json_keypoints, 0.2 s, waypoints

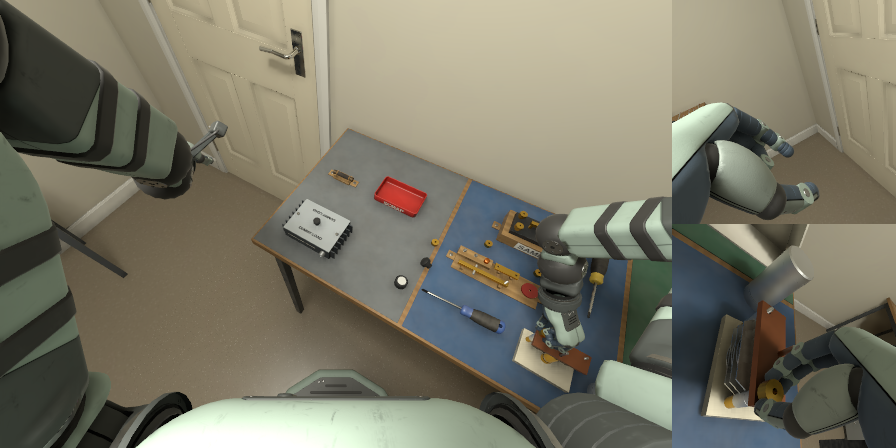R 260 -448 81, 0 3 -100, -91 -42 -2, 12, tips 13 25 104, 19 51 105, 6 50 105, -8 36 47. L 540 262 329, 53 -19 -83, -56 -81 -18, 18, tips 13 -18 105, 13 -61 106, 6 -37 62, -9 -34 55. Base. Head 0 58. Camera 123 -1 747, 53 0 -85, 0 -100 0
{"right": {"points": [259.4, -451.6, 201.1, 274.5, -441.4, 81.4, 245.3, -455.0, 80.9], "thumb": [12.6, 25.4, 104.1], "index": [19.3, 50.7, 105.0], "middle": [5.8, 49.6, 105.0], "ring": [-8.2, 35.8, 47.2]}, "left": {"points": [477.1, 284.8, 428.8, 529.7, 247.0, 325.9, 551.0, 277.6, 332.6], "thumb": [12.8, -18.3, 104.5], "index": [12.6, -60.6, 105.5], "middle": [5.5, -36.9, 61.9], "ring": [-8.5, -33.9, 55.3]}, "base": [0.0, 0.0, 0.000], "head": [0.001, 1.013]}

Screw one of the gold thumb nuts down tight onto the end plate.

{"right": {"points": [259.6, -453.3, 206.7, 274.1, -439.7, 87.1, 245.6, -459.4, 86.4], "thumb": [12.6, 24.3, 104.1], "index": [19.3, 51.9, 105.1], "middle": [5.8, 50.7, 105.1], "ring": [-8.1, 35.1, 47.9]}, "left": {"points": [477.8, 284.5, 429.4, 529.4, 246.2, 326.3, 551.2, 276.7, 332.9], "thumb": [12.6, -18.5, 104.7], "index": [12.3, -61.1, 105.4], "middle": [5.5, -37.0, 62.1], "ring": [-8.5, -33.9, 55.4]}, "base": [0.2, 0.4, 0.000], "head": [-0.002, 1.011]}
